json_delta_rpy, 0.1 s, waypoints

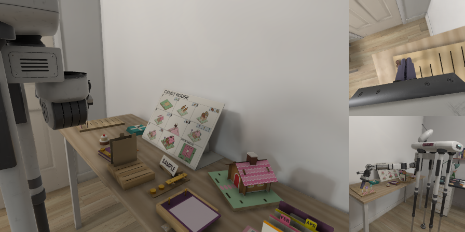R 373 761 904, -5 41 -91, 99 11 0, 2. Base. Camera 206 -673 1301, 50 82 -29, 86 -51 4

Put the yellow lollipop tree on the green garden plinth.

{"arm": {"position": {"x": 1.6, "y": -10.1, "z": 43.0}, "rotation": {"roll": 0.0, "pitch": 0.0, "yaw": 6.0}, "grip": 0.00}, "base": {"forward": -0.1, "left": -0.5, "turn_left": 0.0}}
